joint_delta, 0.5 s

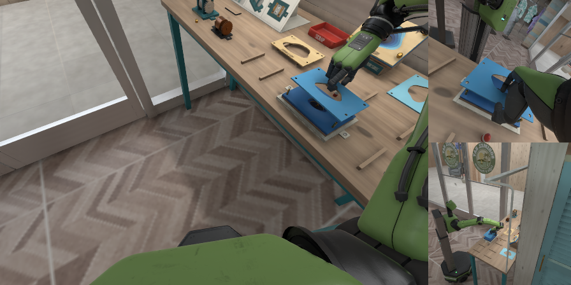R joints -58 141 52 98 41, 477 -418 70, -10 -2 -99, -38 92 2, 16, tips 16 25 107, 17 67 107, 6 45 63, -10 43 55. Torso joints 554. Base. Head -8 58. Camera 119 -10 435, 53 -7 -85, -14 -99 0

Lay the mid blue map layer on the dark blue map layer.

R504501497507502484t500508497i501491497m500500500r500500500 T486 B500500500
